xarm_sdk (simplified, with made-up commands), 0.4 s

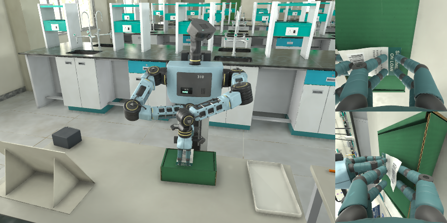R 424 -19 110, 83 -1 -56, -56 0 -83, 22, tips 18 -17 131, 19 21 131, -19 17 131, -19 -17 131. L 508 -21 95, 1 0 -100, 100 -1 1, 14, tips 19 14 131, 19 -16 131, -19 -15 131, -19 14 131. Base. Camera 1485 40 771, -91 -13 -40, -14 99 -1
right.set_servo_cartesian([424.2, -19.1, 110.2, -123.9, -0.3, -90.6])
right.set_gripper_position(165)
right.move_thumb(18.3, -16.7, 131.1)
right.move_index(18.6, 21.2, 130.9)
right.move_middle(-18.6, 17.2, 130.9)
right.move_ring(-18.6, -17.2, 131.0)
left.set_servo_cartesian([507.6, -21.4, 95.1, 179.4, 0.2, 89.2])
left.set_gripper_position(105)
left.move_thumb(18.8, 14.5, 130.9)
left.move_index(18.6, -15.5, 130.9)
left.move_middle(-18.6, -14.8, 131.4)
left.move_ring(-18.6, 14.1, 130.9)
base.move(0.0, 0.0, 0.0)

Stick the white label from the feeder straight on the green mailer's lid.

right.set_servo_cartesian([422.6, -19.7, 112.2, -124.0, -0.3, -90.7])
right.set_gripper_position(142)
right.move_thumb(18.3, -17.0, 130.6)
right.move_index(18.6, 17.7, 130.9)
right.move_middle(-18.6, 17.9, 131.0)
right.move_ring(-18.6, -18.0, 131.1)
left.set_servo_cartesian([507.1, -20.5, 87.1, 180.2, 0.0, 89.3])
left.set_gripper_position(134)
left.move_thumb(18.7, 18.3, 132.8)
left.move_index(18.6, -15.6, 131.3)
left.move_middle(-18.6, -15.2, 131.8)
left.move_ring(-18.6, 19.6, 132.9)
